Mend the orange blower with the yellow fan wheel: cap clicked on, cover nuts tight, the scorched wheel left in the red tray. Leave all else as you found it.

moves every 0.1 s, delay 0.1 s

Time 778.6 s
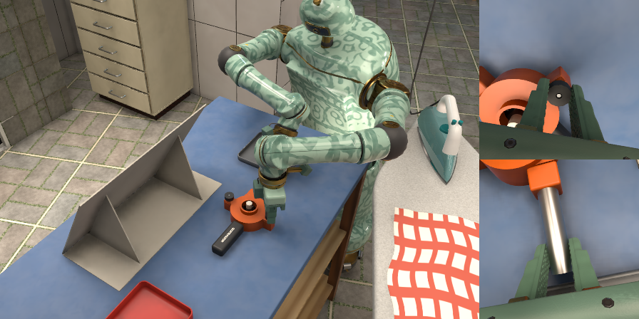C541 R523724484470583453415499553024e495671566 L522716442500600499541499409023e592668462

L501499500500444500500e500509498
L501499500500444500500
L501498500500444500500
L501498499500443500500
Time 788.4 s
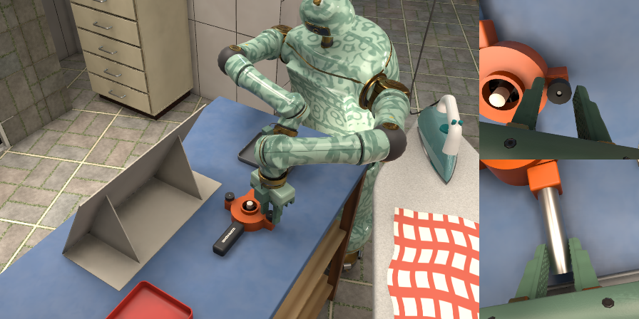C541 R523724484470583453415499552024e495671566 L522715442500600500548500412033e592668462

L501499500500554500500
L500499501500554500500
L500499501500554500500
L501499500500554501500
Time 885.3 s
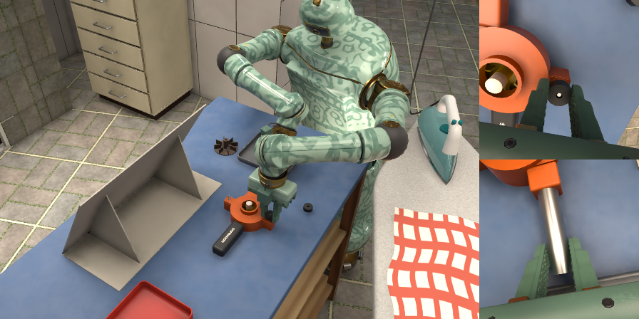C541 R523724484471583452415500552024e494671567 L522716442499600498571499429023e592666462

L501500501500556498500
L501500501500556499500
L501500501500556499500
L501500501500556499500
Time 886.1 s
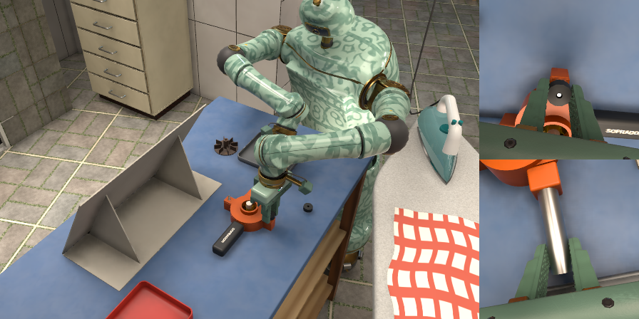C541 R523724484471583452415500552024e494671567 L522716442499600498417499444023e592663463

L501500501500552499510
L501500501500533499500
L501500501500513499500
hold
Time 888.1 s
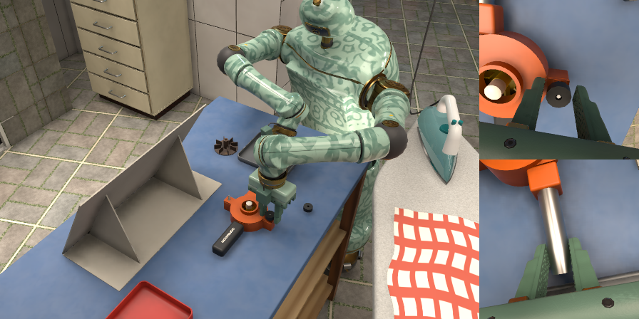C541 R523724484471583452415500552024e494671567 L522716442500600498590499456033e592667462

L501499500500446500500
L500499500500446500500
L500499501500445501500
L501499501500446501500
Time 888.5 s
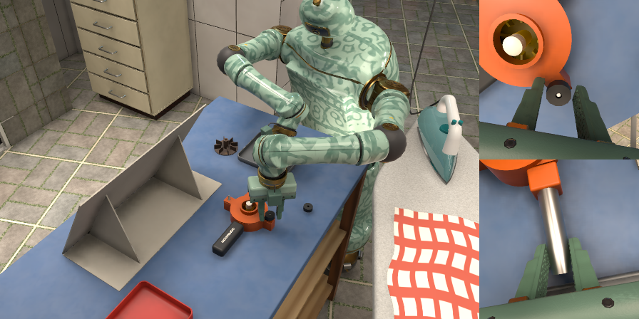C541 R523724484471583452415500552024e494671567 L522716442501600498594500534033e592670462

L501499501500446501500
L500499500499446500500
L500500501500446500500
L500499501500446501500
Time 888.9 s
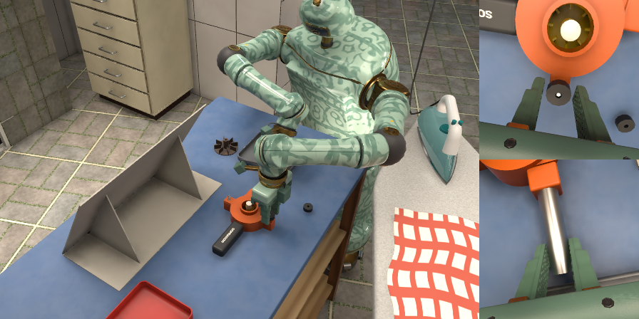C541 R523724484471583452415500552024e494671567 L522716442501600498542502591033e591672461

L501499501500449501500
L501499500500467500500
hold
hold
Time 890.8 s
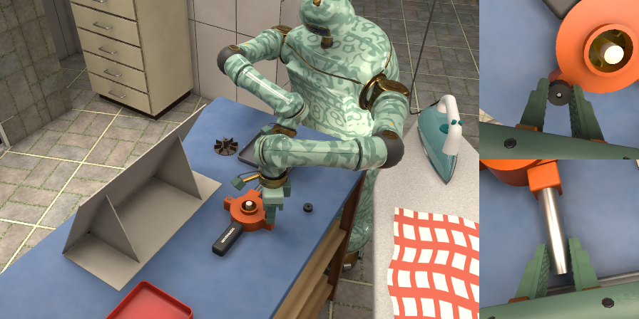C541 R523724484470583452415500552024e494671567 L522716442500600498516502599023e591673461

L500500502500555499500
L500500502500555499500
L500500502500555499500
L500500502500555499500
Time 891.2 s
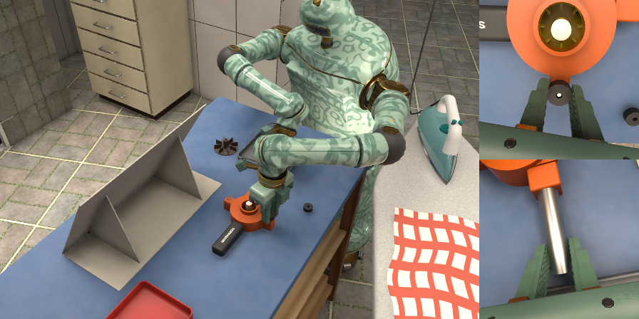C541 R523724484470583452415500552024e494671567 L522716442500600498582501557023e592670462

L501500502501555499500
L501500502501555499500
L501500502500554499500
L501500502500555499500
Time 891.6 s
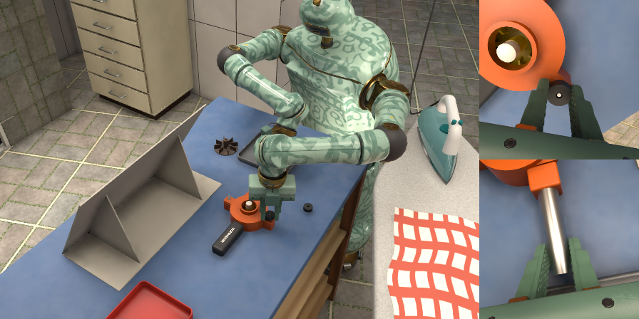C541 R522724484471583452415500552024e494671567 L522716442500600498598500481023e592668462

L501500502500555499500
L501500502500555498500
L501500502500555498500
L501500502500555499500
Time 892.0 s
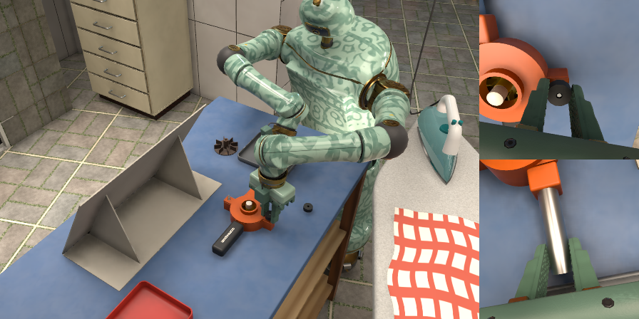C541 R522724484471583452415500552024e494671567 L522716442500600498554499416023e592666462

L501500502500555499500
L501500502500555499500
L501500502500555499500
L501500502500555499500
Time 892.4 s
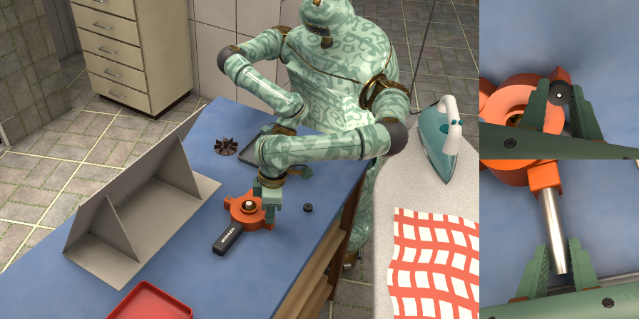C541 R522724484471583452415500552024e494671567 L522716442500600498477498403023e592664463

L501500502500555499500
L501500502500555499500
L501500502500554499500
L501500502500555499500
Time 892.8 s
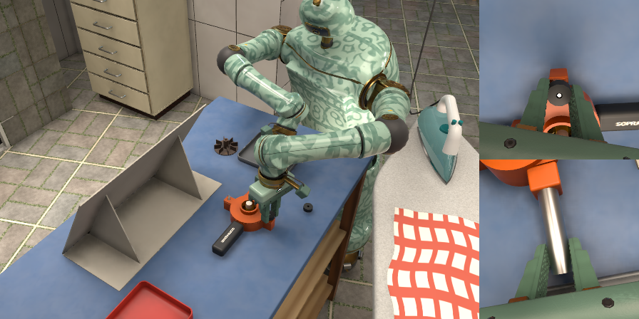C541 R523724484471583453415500552024e494671567 L522716442499600498414499449023e592663463

L501501502500555499500
L501501502500555498500
L501500501500551498510
L501500501500532499500
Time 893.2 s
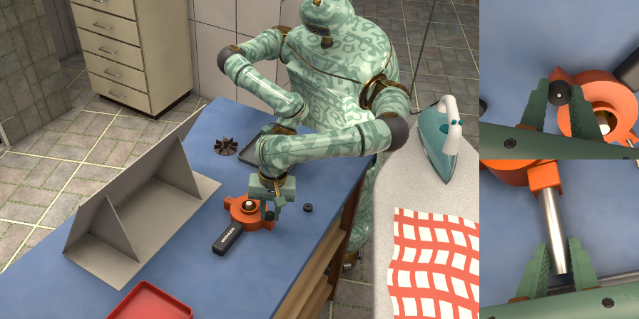C541 R523724484471583453415500552024e494671567 L522716442499600498403500525025e592662464

L501500501500512499500
hold
L500499501500496499500
L500499501500478500500
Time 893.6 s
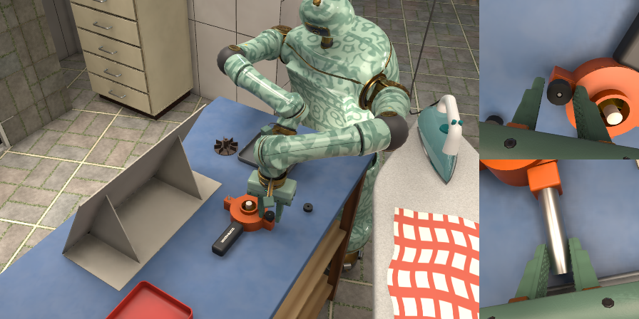C541 R523724484470583453415500552024e494671567 L522716442500600499406501534033e591661464

L501500500499458500500
L501500500499448500500
L500499501500446501500
L500499500500446501500
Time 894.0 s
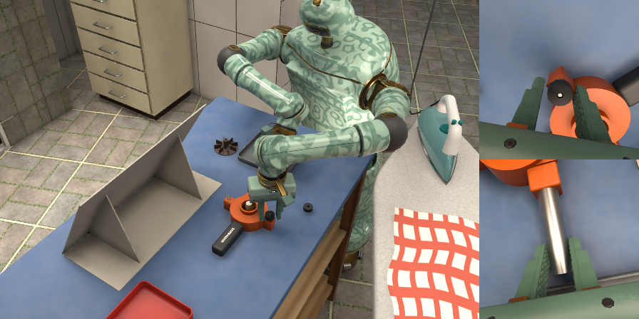C541 R522724484470583453415500552024e494671567 L522716442500600498406500466033e591663464

L501499500500446501500
L501499501500446500500
L501499501499446500500
L500499501499446500500
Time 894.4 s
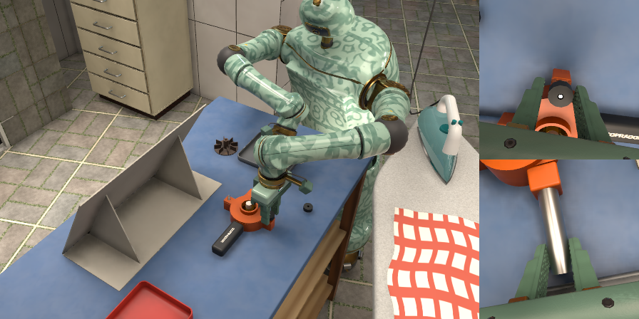C541 R523724484470583453415500552024e494671567 L522716442500600498458499409033e592664463

L500500500499446501500
L500500500500446501500
L501499501500446501500
L501498500499446500500
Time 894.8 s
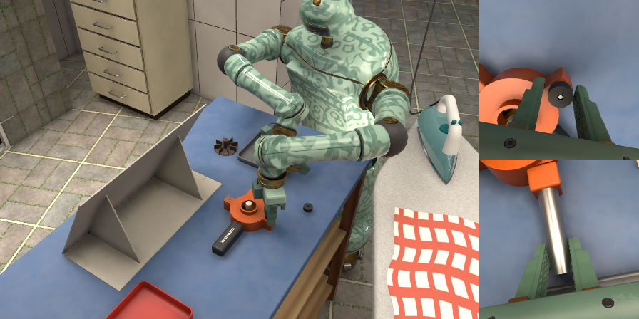C541 R522724484470583453415500552024e494671567 L522716442500600498544498410033e592666463

L500499500499446500500
L500500501500446501500
L501500501500446501500
L501499500500446501500
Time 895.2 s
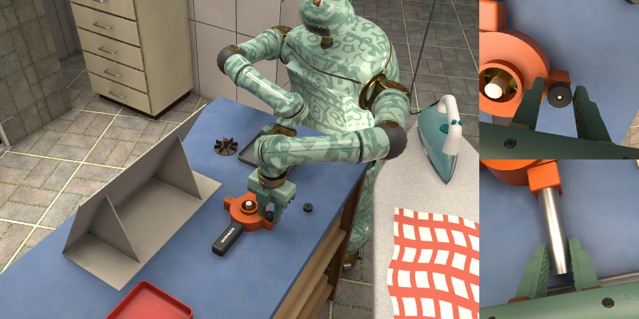C541 R522724484470583453415500552024e494671567 L522716442500600498592499460033e592667462

L500499500500446500500
L500499501500446500500
L500499501499446500500
L501499501499446500500
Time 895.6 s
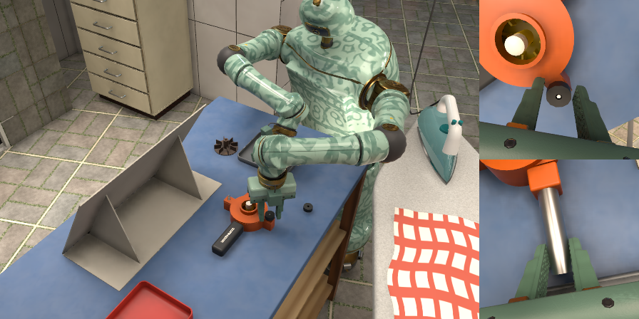C541 R522724484470583453415500552024e494671567 L522716442501600498593500537033e592669462

L501499500500446501500
L501499500500446501500
L500499501500446501500
L500499501500445500500
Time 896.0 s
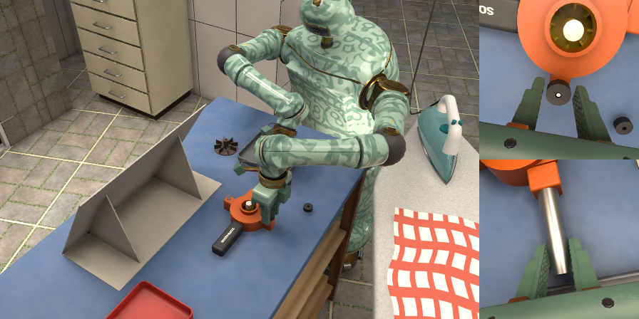C541 R523724484470583453415500552024e494671567 L522716442500600498538501592033e592672461

L500499501500446500500
L500500501500446500500
L500499501500450501500
L501499500500468501500
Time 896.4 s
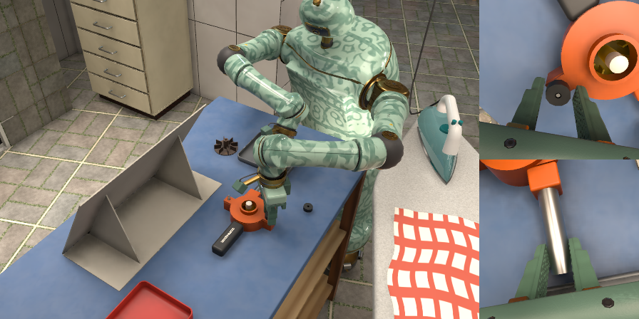C541 R522724484470583453415500552024e494671567 L522716442500600499463501593033e591675461

L501499500500488500500
hold
L500499501500500500467
hold
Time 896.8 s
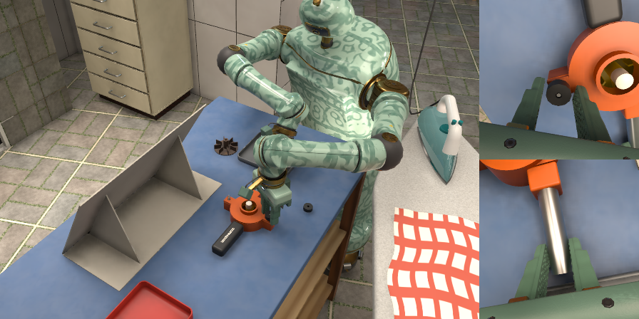C541 R522724484470583453415500552024e494671567 L522716442501600499452501588024e591675461

hold
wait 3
L501499501500522500500
L501499501500543500500
L501500501500552499500
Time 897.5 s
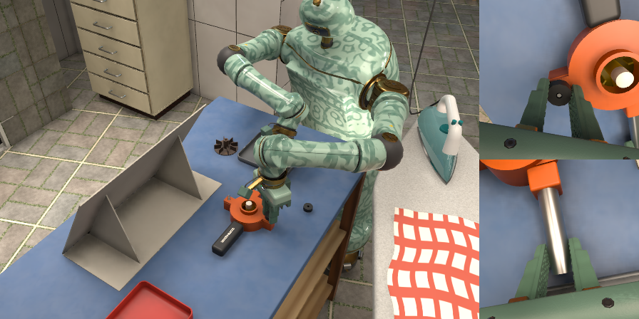C541 R522724484470583453415500552024e494671567 L522716442500600499472501596023e591674461

L500500501500553499500
L500500501500553499500
L501500501500552499500
L501500502500552499500
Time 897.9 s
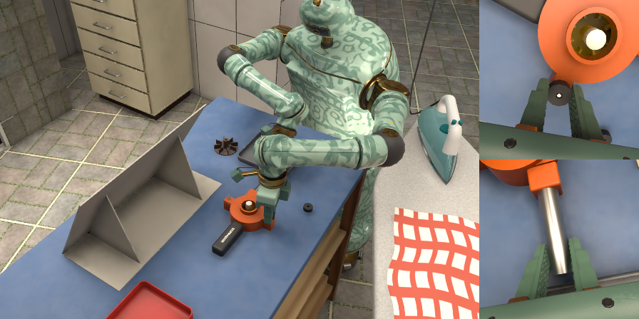C541 R522724484470583453415500552024e494671567 L522716442500600498547501588023e591671461

L501500502500553499500
L501500502500553499500
L501500502500552499500
L501500502500552499500
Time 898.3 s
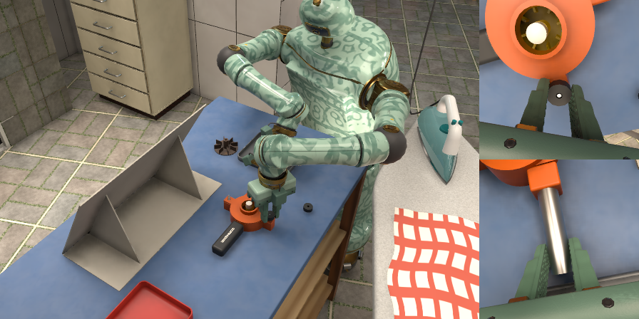C541 R522724484471583453415500552024e494671567 L522716442500600498595501531023e592669462

L501500502500553498500
L501500502500552498500
L501500502500553498500
L501500502500553499500
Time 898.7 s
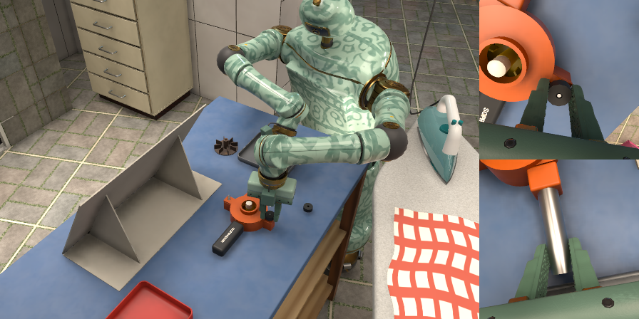C541 R522724484471583453415500552024e494671567 L522716442499600498585499447023e592667462

L501500502500553499500
L501500502500552499500
L501500502500552499500
L501500502500553498500
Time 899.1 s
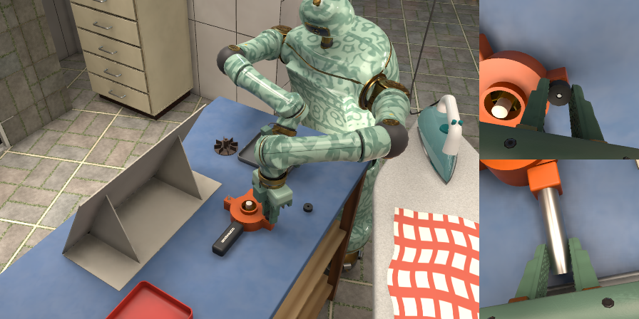C541 R522724484471583453415500552024e494671567 L522716442499600498533499406023e592665463

L501500502500553499500
L501500502500553499500
L501500502500551499500
L501500502500545499500
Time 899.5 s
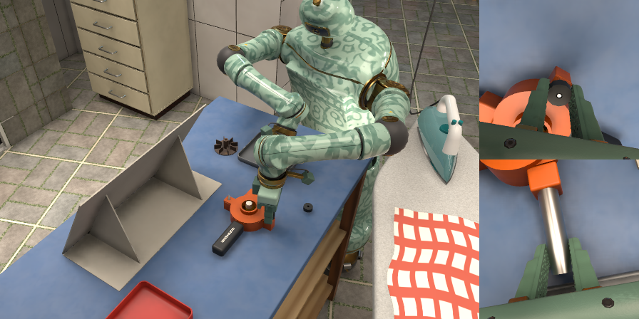C541 R523724484471583453415500552024e494671567 L522716442500600498458498409023e592664463

L501500502500538499500
L501500501500532499500
L501500501500529499500
L501500502500528499500
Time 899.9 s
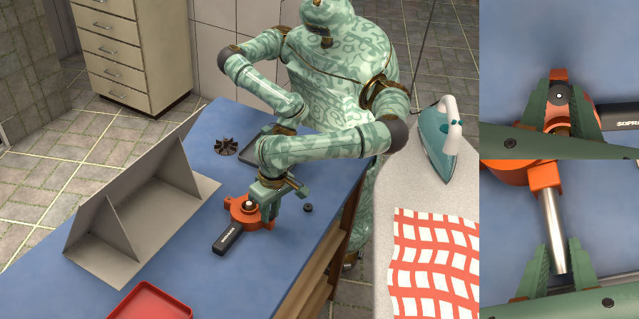C541 R523724484470583453415500553024e495671566 L522716442499600498418498442023e592663463

L501500502500526499500
L501500502500517499500
L501500502500508499500
hold
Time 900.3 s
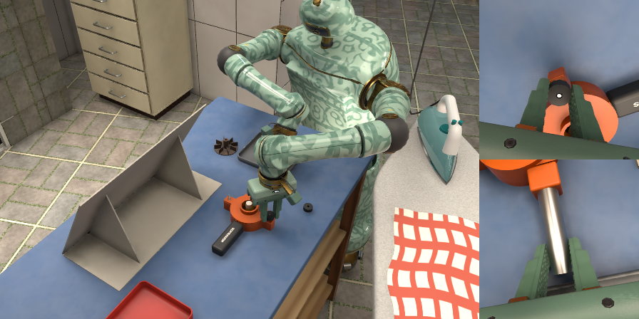C541 R523724484470583453415500553024e495671566 L522716442499600498406499467023e592663464

hold
L501500502500502499513
hold
L501500501
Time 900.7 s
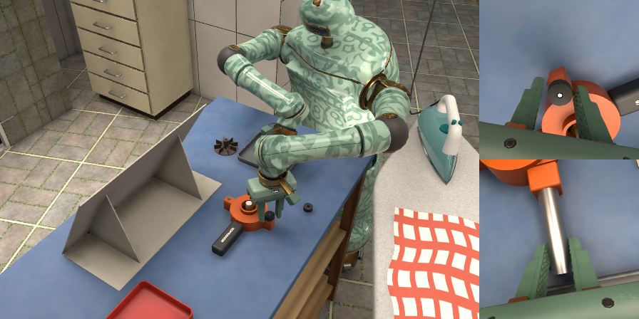C541 R522724484470583453415500553024e495671567 L522716442500600498405500468036e592662464

hold
hold
hold
L501488501500491500500
L502478501500480500503
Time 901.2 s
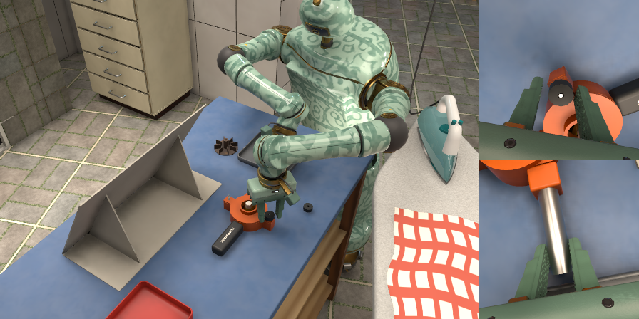C541 R522724484470583453415500553024e494671567 L522715442501600498407500464036e592662464

L507477504500467501500
L512484507500455501500
L517490509500450500500
L518494510500449500500
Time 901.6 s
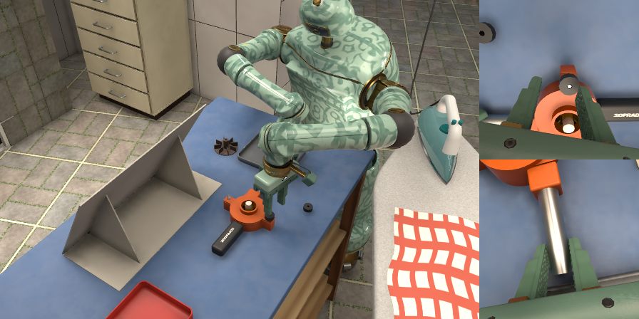C541 R522724484470583453415500553024e494671566 L526708444500600498443499418039e597659463

L519497510500449500500
L519498510499449500504
L519500511500448500500
L519500511500448501505
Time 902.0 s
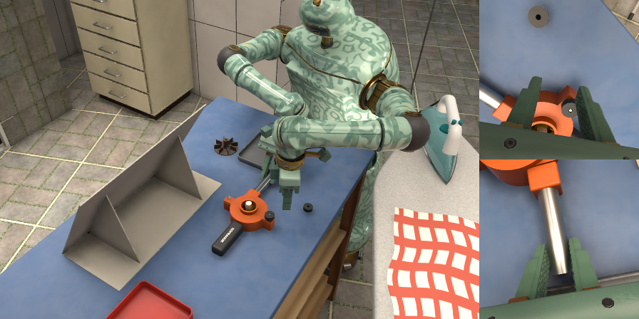C541 R522724484470583453415500553024e494671567 L534707449500600498515498401039e606661461

L519501510500449500500
L519500510500449500507
L519500511500448500500
L519500511500448500500
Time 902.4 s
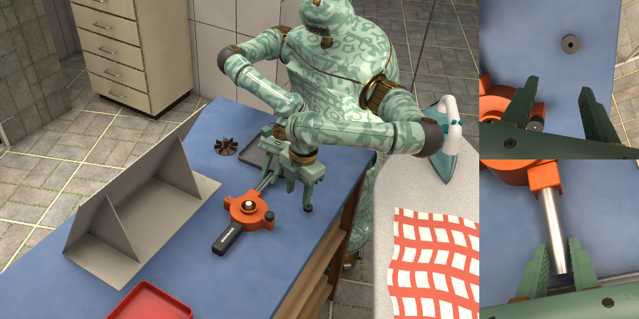C541 R522724484470583453415500552024e494671567 L542707453500600498579499438046e614664460

L519500511500449500500
L518501510500452500500
L511500506500470500500
L504499503500489500500
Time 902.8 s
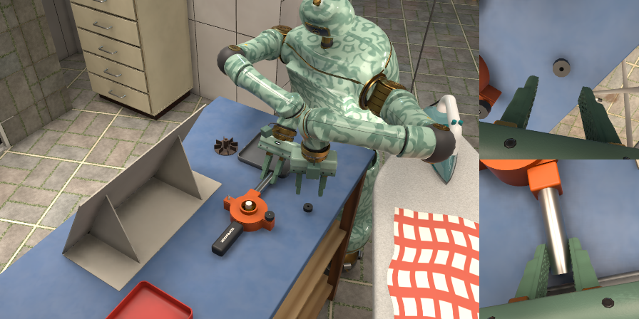C541 R523724484470583453415500553024e494671567 L549708457500600498600500497046e620667459

hold
hold
L500511500500500500496
L500523501500500500490
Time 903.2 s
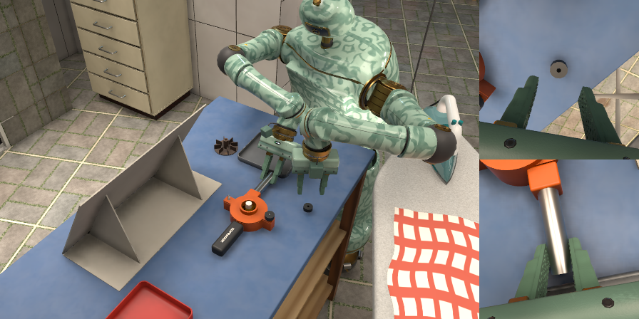C541 R522724484470583453415500552024e494671566 L549709457500600498600500498042e620668459

L500530501
L500530501
L500525501
L501518501
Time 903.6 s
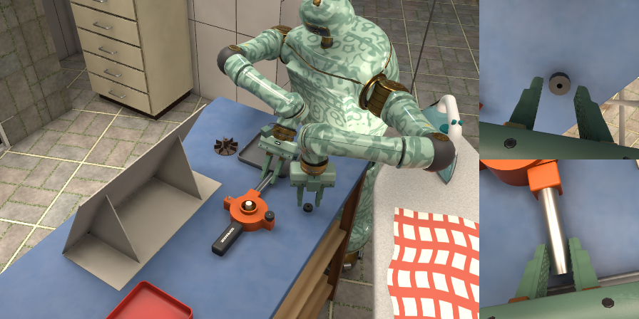C541 R523724484470583453415500553024e494671567 L548723457501600498600499498036e621674458

L501509501500499500500
L500503500
L500500500
L500499501500500500464
